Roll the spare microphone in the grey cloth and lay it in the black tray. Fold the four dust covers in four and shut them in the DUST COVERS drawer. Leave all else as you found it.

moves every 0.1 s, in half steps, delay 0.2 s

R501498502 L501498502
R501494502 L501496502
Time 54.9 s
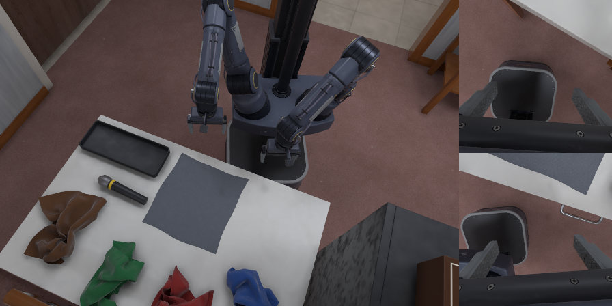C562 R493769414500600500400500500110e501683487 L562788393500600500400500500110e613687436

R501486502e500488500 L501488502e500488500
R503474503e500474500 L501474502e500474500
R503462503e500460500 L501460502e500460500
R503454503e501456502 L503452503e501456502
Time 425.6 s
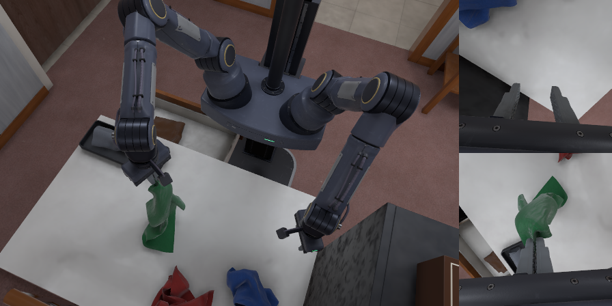C562 R462706338500600499433500426003e458635417 L567752307500600500486500599044e593638356

R551444521502484499500
R553444520500484500500
R552446518500484500500
R550452517500484500500
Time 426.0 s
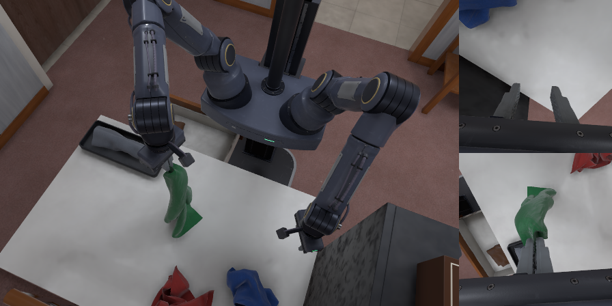C562 R473695342500600500442500418003e461632420 L566752307500600500486500599044e593638356

R544458515500484500500
R540460514500484500500
R539464512500486500500
R537468511500490500500
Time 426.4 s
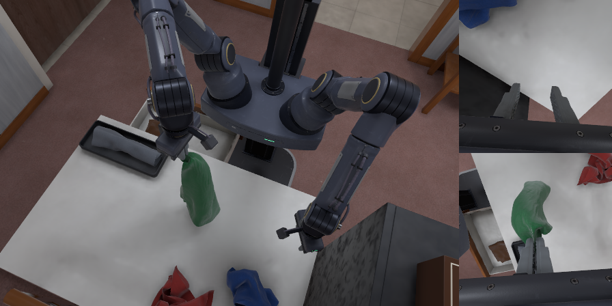C562 R482685345500600500452500412003e464630422 L567752307500600500486500599044e593638356

R532472509500492500500
R529474508499492498500
R527476509499492498500
R524480508500492500500
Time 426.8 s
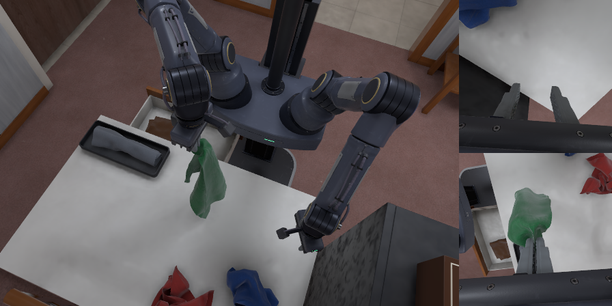C562 R489679347500600500459500409003e466629422 L567752307500600500486500599044e593638356

R515488505
hold
hold
hold
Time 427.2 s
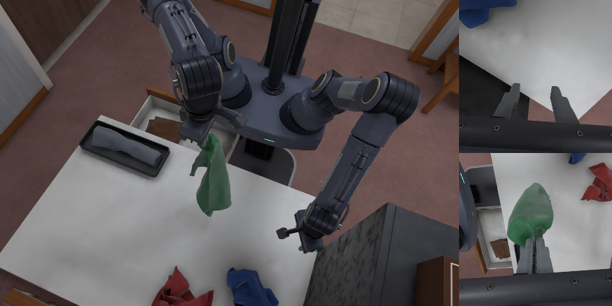C562 R493676348500600500462500407003e467629421 L567752307500600500486500599044e593638356

hold
hold
R499500503
hold
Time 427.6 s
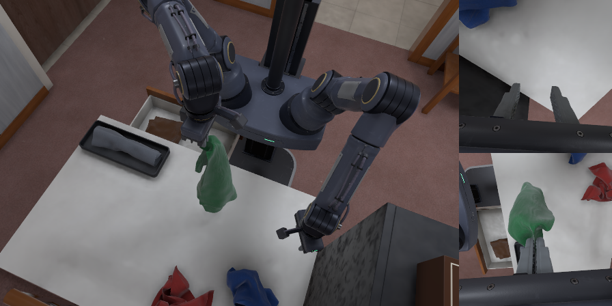C562 R493676348500600500462500407003e467629421 L567752307500600500486500599044e593638356

hold
R500498504
hold
hold
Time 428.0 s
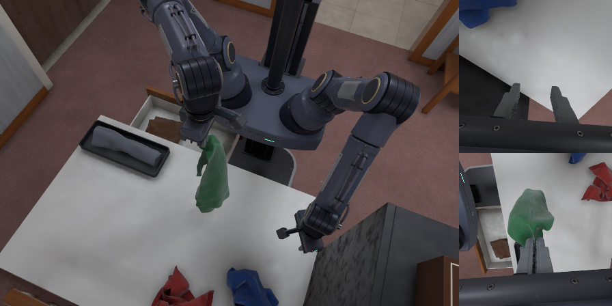C562 R493676348500600500462500407003e467629421 L567752307500600500486500599044e593638356

hold
hold
hold
hold
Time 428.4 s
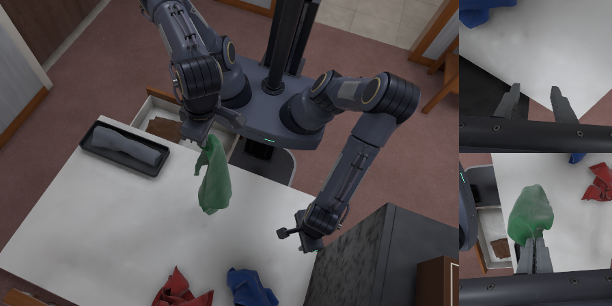C562 R493676348500600500462500407003e467629421 L567752307500600500486500599044e593638356

hold
hold
hold
hold
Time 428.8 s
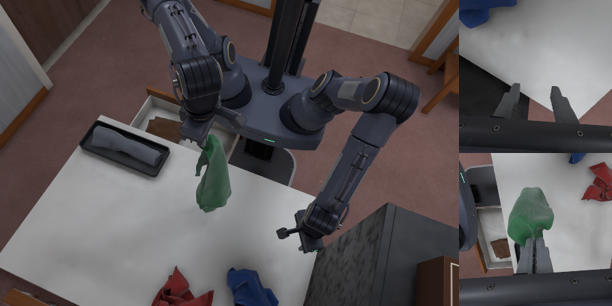C562 R493676348500600500462500407003e467629421 L567752307500600500486500599044e593638356

hold
hold
hold
hold
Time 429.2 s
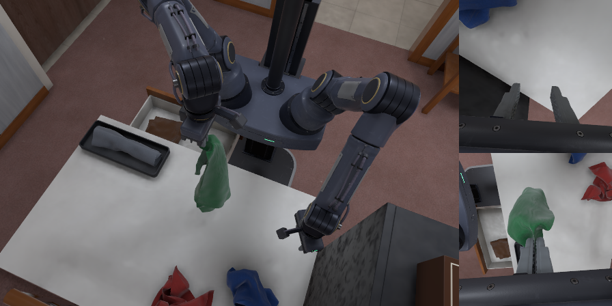C562 R493676348500600500462500407003e467629421 L567752307500600500486500599044e593638356

hold
hold
hold
hold
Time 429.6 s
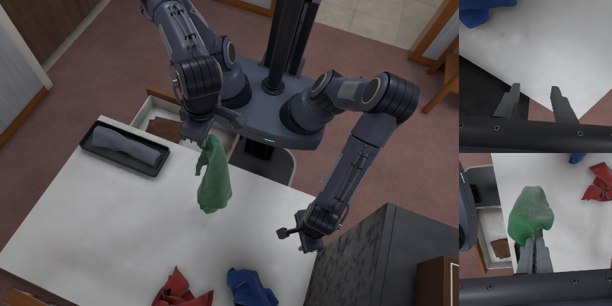C562 R493676348500600500462500407003e467629421 L567752307500600500486500599044e593638356

hold
hold
hold
hold
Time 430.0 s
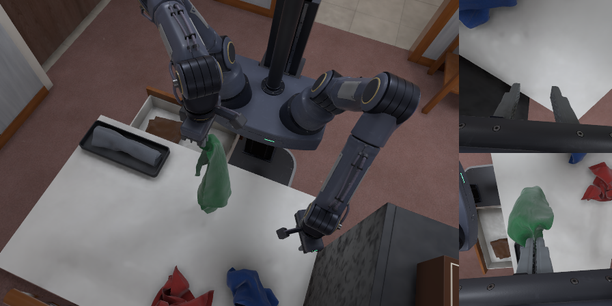C562 R493676348500600500462500407003e467629421 L567752307500600500486500599044e593638356

hold
hold
hold
hold
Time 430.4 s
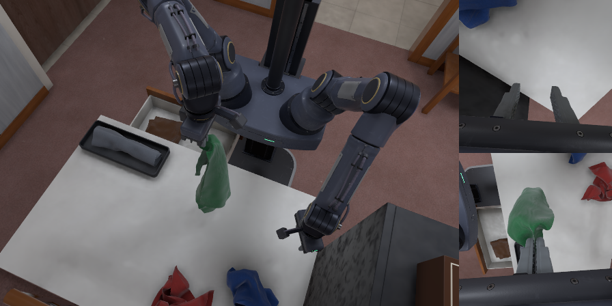C562 R493676348500600500462500407003e467629421 L567752307500600500486500599044e593638356

hold
hold
hold
hold
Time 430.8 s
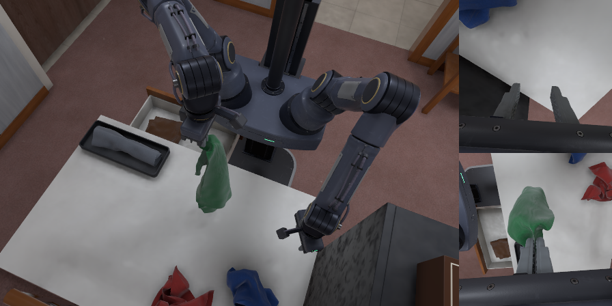C562 R493676348500600500462500407003e467629421 L567752307500600500486500599044e593638356

hold
hold
hold
hold
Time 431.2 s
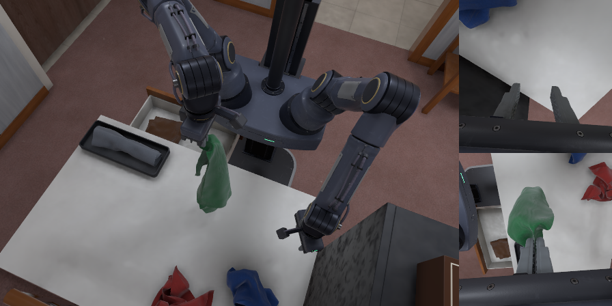C562 R493676348500600500462500407003e467629421 L567752307500600500486500599044e593638356

L488492518499500513500
L474486532496502527500
L468482538494502535500
L466480539496502534500
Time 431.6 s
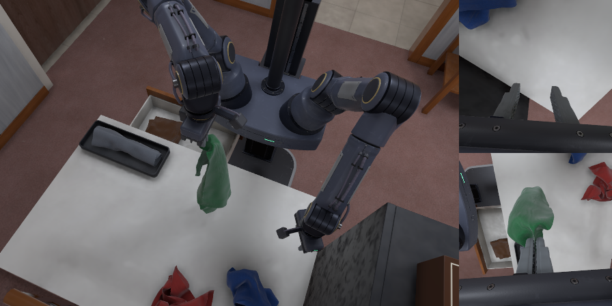C562 R493676348500600500462500407003e467629421 L565751309494600500486499599044e597636358

L465480537496502534500
L467482537496502534497
L467482537495502536500
L465482537495502536500
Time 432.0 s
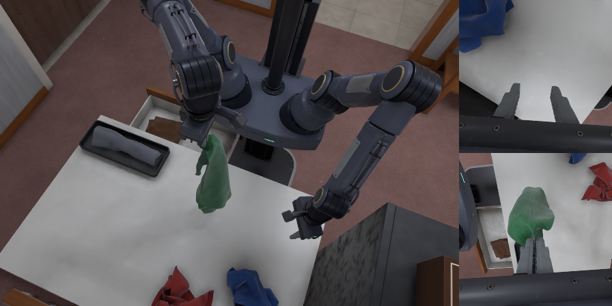C562 R493676348500600500462500407003e467629421 L558748317471596497487500599044e608634363

L465482535496502534500
L465482535496502534500
L466482535497504536500
L467482537498506537500
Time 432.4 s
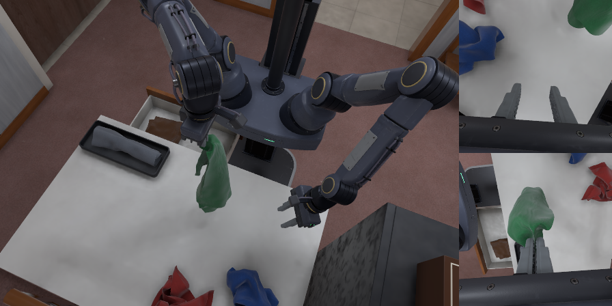C562 R493676348500600500462500407003e467629421 L551744324449586494489500599041e619636365

L465482535498506537500
L465482535498506537500
L466482535499506537500
L465480535499506537500
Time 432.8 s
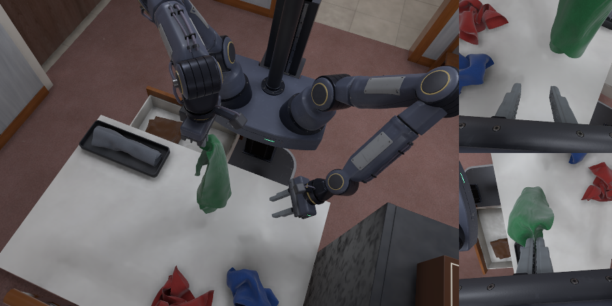C562 R493676348500600500462500407003e467629421 L544741331429570495492500600041e634646363

L464480534498506537500
L466482533498506537500
L467482532498506537500
L469482531498504533500
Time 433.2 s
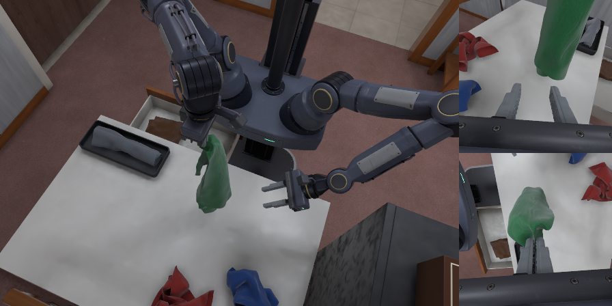C562 R493676348500600500462500407003e467629421 L536737337413549498497499600041e649666360

L478488521498502522500
hold
hold
hold
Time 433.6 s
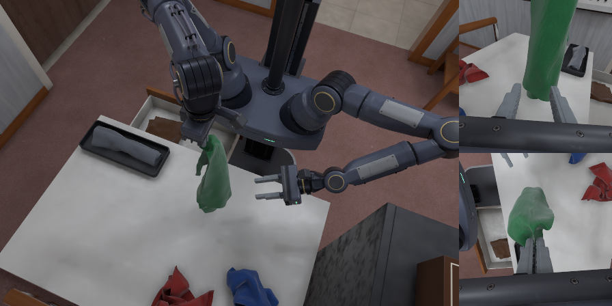C562 R493676348500600500462500407003e467629421 L531735342405531499499500600041e656683358

hold
hold
L497498503
hold
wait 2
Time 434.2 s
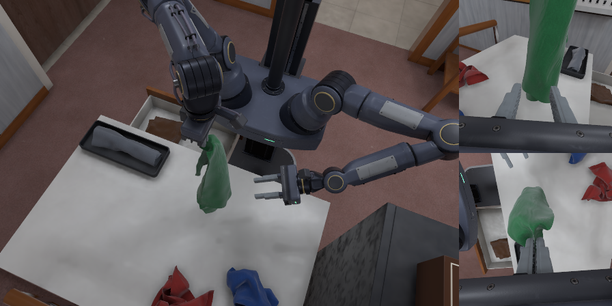C562 R493676348500600500462500407003e467629421 L531735342405531499499500600041e656683358

R499498503500522500500
R498498501500544500500
R498498501500554500500
R500498500500556500500
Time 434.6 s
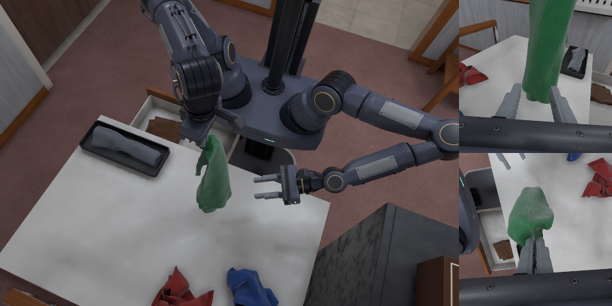C562 R493676348500600500449500414003e468628421 L531735342405531499499500600041e656683358

R500498500500556500500
R498500501500558500500
R498500501499558498500
R499498503497558499500
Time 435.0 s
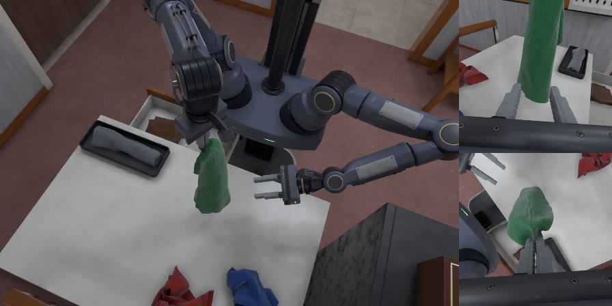C562 R493676347500600500419500441003e469628421 L531735342405531499499500600041e656683358

R499498503498558501500
R499498503500558500500
R498498501500558500500
R498498501500556500500
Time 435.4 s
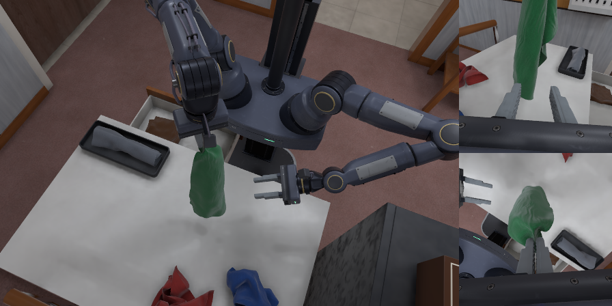C562 R493676347500600500402500478003e471627422 L531735342405531499499500600041e656683358

R498498501500556500500
R498498501500552500500
R498498501500552500500
R498500501500552500500
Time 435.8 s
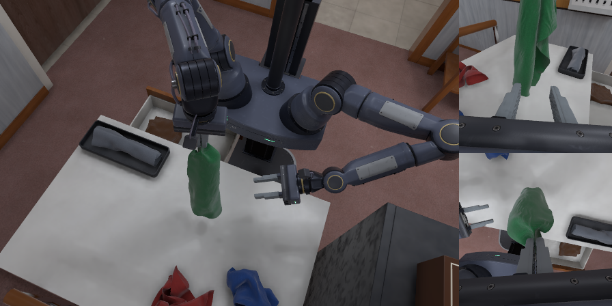C562 R493676347500600500401500517003e473626422 L531735342405531499499500600041e656683358

R499500503499552498500
R499498503499552498500
R499498503498552501500
R500498500498552501500
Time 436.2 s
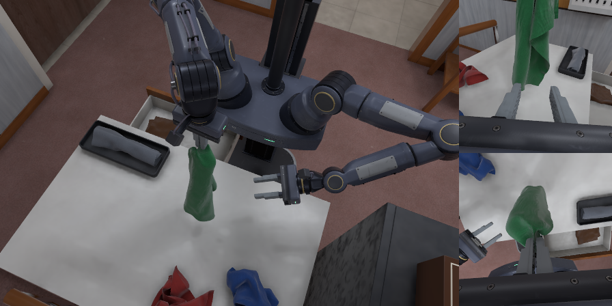C562 R492676346500600500415500552003e474626422 L531735342405531499499500600041e656683358

R498500501500552500500
R498498501500552500500
R498498501500552500500e500500496
R499498503500552500500
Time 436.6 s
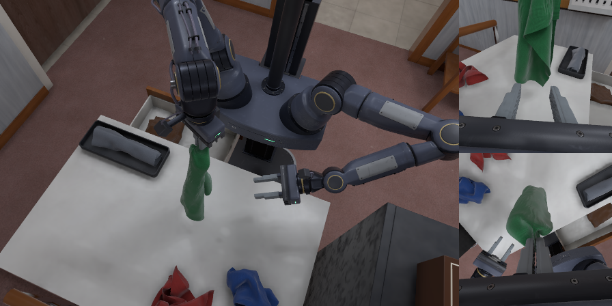C562 R492676346500600500439500580003e475625422 L531735342405531499499500600041e656683358

R498500501500554500500
R501500502500550500500
R499498503500532500500
R499498503
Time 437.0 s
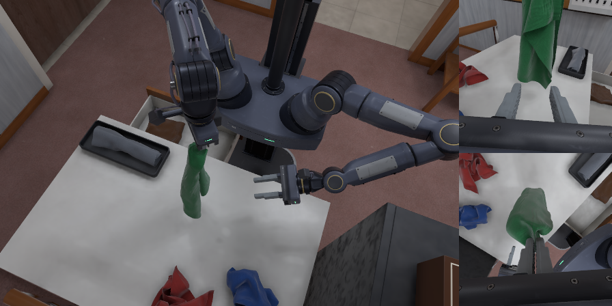C562 R492676346500600500472500596003e476625422 L531735342405531499499500600041e656683358

hold
hold
hold
hold
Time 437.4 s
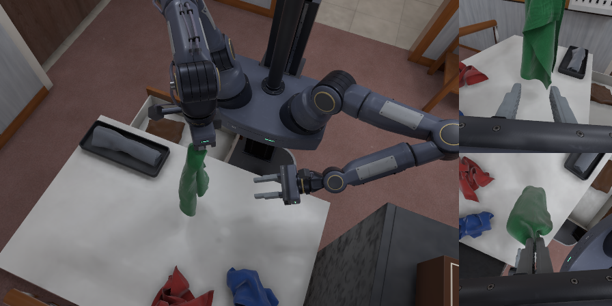C562 R492676345500600500477500597003e476625422 L531735342405531499499500600041e656683358

hold
hold
hold
hold
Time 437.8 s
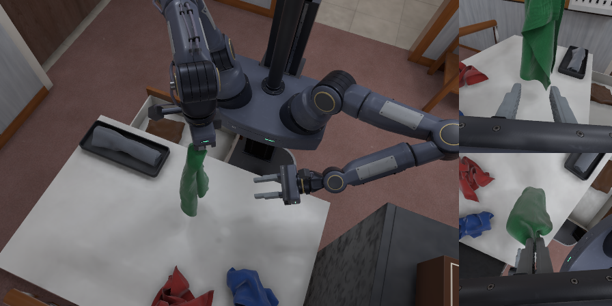C562 R492676345500600500477500597003e476625422 L531735342405531499499500600041e656683358

hold
hold
hold
hold
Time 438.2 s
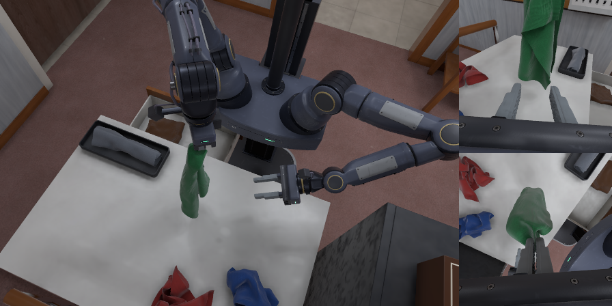C562 R492676345500600500477500597003e476625422 L531735342405531499499500600041e656683358

hold
hold
hold
hold
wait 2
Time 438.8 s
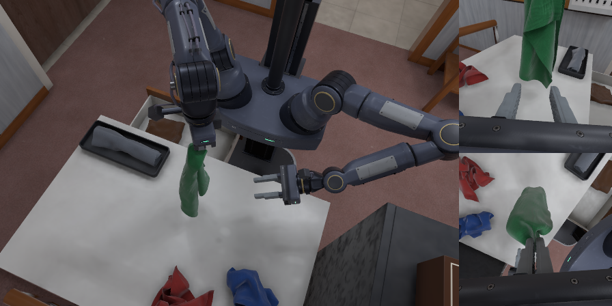C562 R492676345500600500477500597003e476625422 L531735342405531499499500600041e656683358

hold
hold
hold
hold
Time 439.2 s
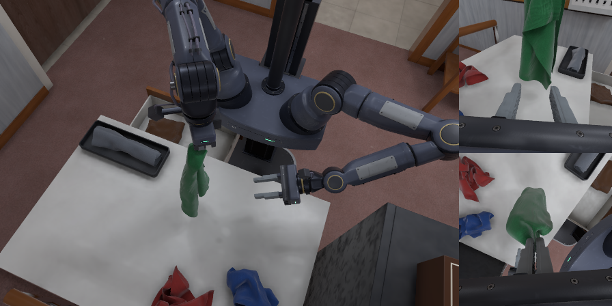C562 R492676345500600500477500597003e476625422 L531735342405531499499500600041e656683358

hold
hold
hold
hold
hold
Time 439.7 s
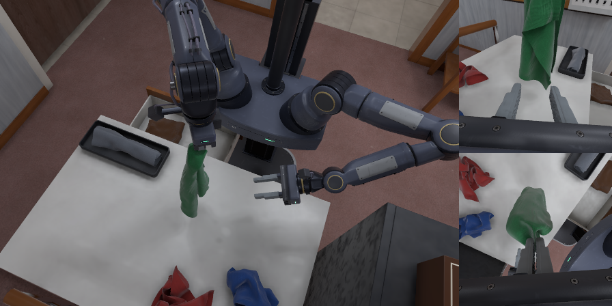C562 R492676345500600500477500597003e476625422 L531735342405531499499500600041e656683358

hold
hold
hold
R499498503498520501500 L493488509500496500500
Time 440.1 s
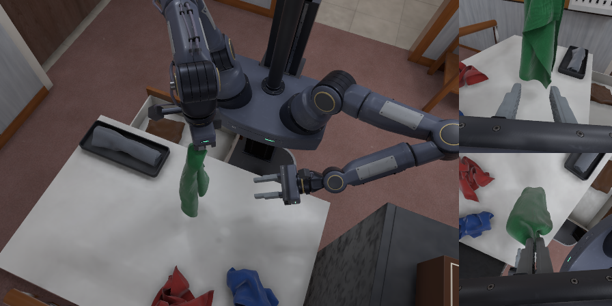C562 R492676345500600500477500597003e476625422 L531735342405531499499500600041e656683358

R499498503498538501500 L488478513501492502500
R500498504500548500500 L483470517499490503500
R500500504500548500500 L484470515499488503500
R499500503500548500500 L483470517499488503500
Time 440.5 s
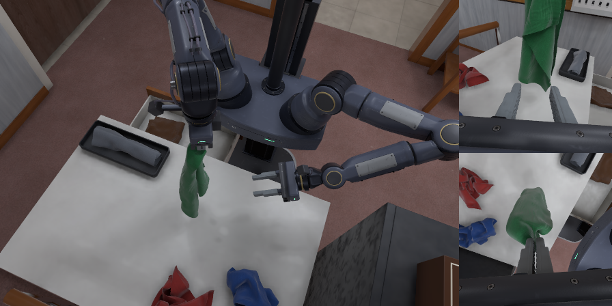C562 R492676346500600500498500600003e477625422 L529731344405530495495500600041e657685359

R499498503499546498500 L485472517501488502500
R499498503499546498500 L485470517499490503500
R500498504500546500500 L484470515499490503500
R500498504500546500500 L482470515499488503500e496540484
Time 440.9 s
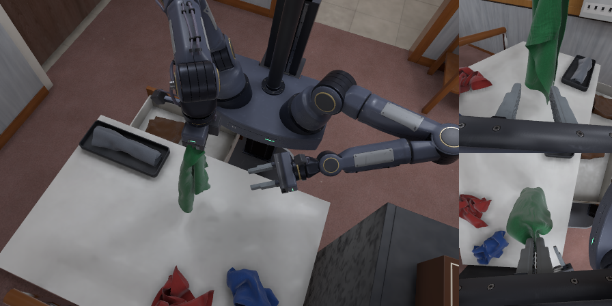C562 R492676345500600500531500595003e478624423 L526725346405529487487500599041e658690358

R499498503500548500500 L483472517499488503500e488542481
R499500503500548500500 L485472517499490503500e484536481
R499500503500546500500 L485470517499490503500
R499498503500546500500 L485470517501488502500
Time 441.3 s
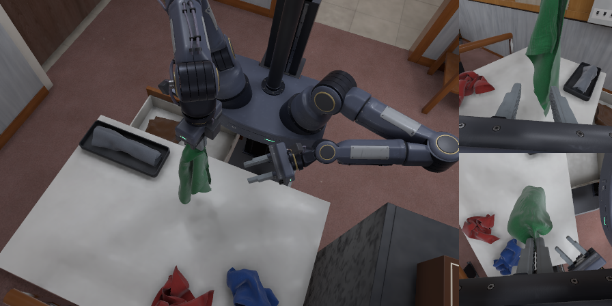C562 R492676346500600500561500579003e480624423 L523720349406527480479500598041e656697355

R499498503498544501500 L485472517501488502500
R500498504500528500500 L491482510
R500498504 L496492506
hold
